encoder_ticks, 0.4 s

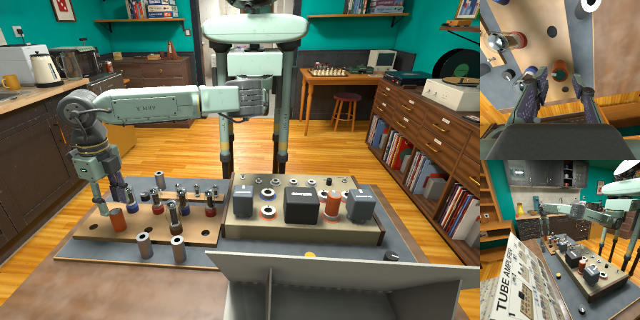R joints -1 107 93 75 72 91 32, 703 -366 115, 0 0 -100, 96 -27 0, 44. Torso joints 619. Base. Camera 1203 -14 514, -88 -4 -48, -4 100 -2
2039,3269,3112,2901,2870,3087,2412,44,619,0,0,2048

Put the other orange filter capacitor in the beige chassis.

2034,3256,3120,2913,2881,3071,2407,44,619,0,0,2048
